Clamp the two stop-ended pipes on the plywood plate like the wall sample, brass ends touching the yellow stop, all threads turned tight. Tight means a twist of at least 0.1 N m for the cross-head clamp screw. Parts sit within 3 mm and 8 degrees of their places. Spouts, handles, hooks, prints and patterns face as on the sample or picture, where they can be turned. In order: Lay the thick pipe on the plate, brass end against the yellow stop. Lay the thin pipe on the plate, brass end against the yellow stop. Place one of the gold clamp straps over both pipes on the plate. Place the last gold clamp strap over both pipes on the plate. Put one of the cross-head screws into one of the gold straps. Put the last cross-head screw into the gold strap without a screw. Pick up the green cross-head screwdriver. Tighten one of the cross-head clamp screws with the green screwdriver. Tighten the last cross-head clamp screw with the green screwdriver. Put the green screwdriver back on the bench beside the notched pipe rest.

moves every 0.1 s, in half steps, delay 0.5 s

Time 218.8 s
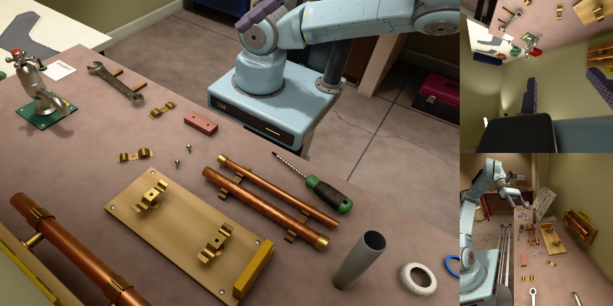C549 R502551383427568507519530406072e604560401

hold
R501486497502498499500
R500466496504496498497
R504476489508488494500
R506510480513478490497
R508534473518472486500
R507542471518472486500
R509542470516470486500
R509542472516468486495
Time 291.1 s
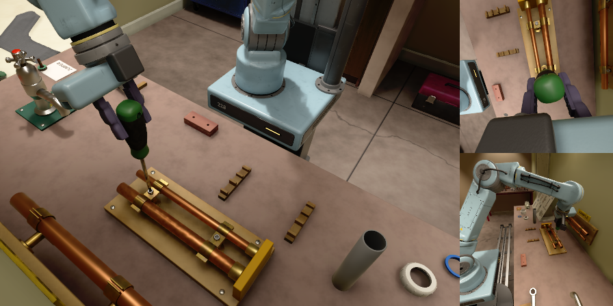C549 R472579335532590470434499425032e524521393

R492506488502596499500e564612432
R489506490502596499500
R488506492500596500500
R486506493501600502500e498604446
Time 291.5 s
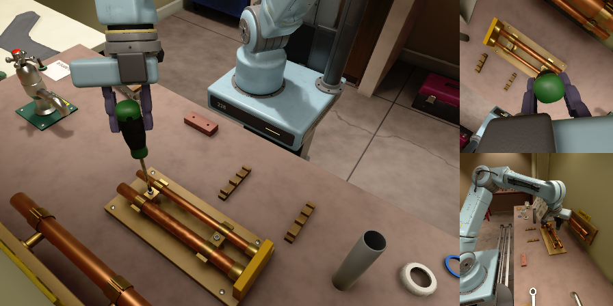C549 R473579332500590455400498494032e547528387

R485506496501604502500e475596448
R482506499500606500500e456574456
R482506504500610500500e440554463
R483506505501600502500e439522477
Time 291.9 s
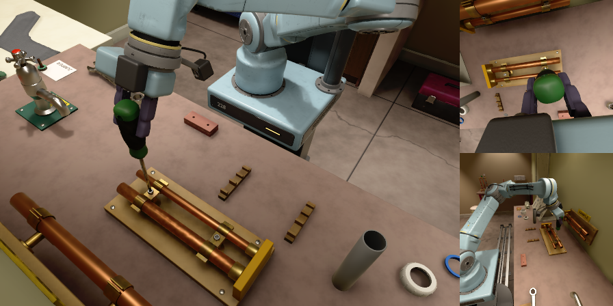C549 R471578330471590467423498563032e561550373

R485506507501582502500e450492491
R492498506500544500500e471484500
R498490501500500500500e498482505
R505484498499456503500
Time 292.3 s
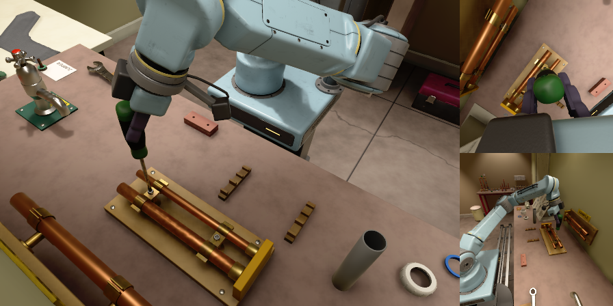C549 R469578329456590497488498599032e557569363

R511488495498416501500
R514494496500396500500
R515496500500392500500e556436547
R516498502500394500500e537422554
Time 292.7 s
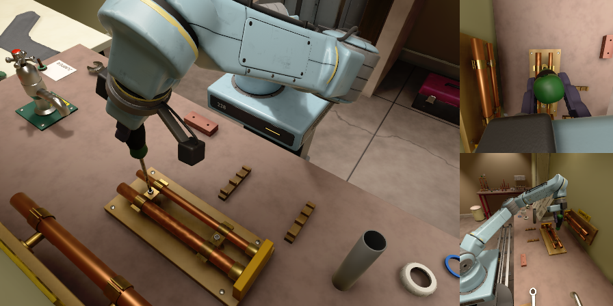C549 R466578330461589522544497590032e546569360

R515498504498396501500e514404562
R514496507498400501500e488394567
R512498508500400500500
R509500511500402500500
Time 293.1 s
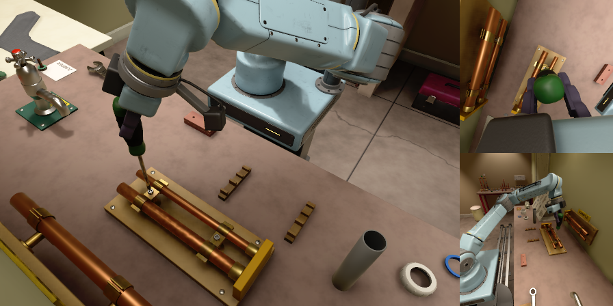C549 R468576329455589498491497600032e557562366

R506500513500402500500
R507498515500400500500
R502498514500400500500e399450545
R500500515498398501500e398472526
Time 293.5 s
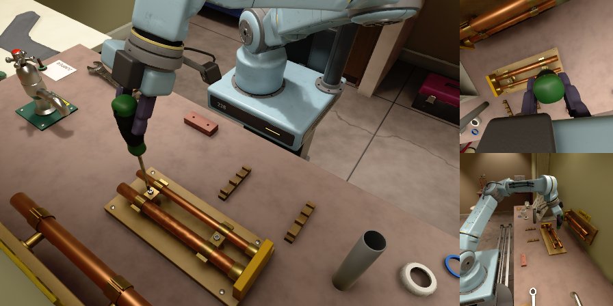C549 R471576330470590467423498563032e560542378

R496502515498398501500
R493500514500402500500
R491502510500412500500e429516483
R492502508499428498500e450522476
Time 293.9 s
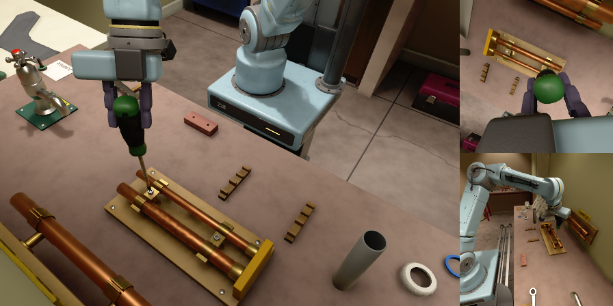C549 R473577332502590457400498493032e543521394

R497502503499460498500
R498502501500486500500
hold
hold
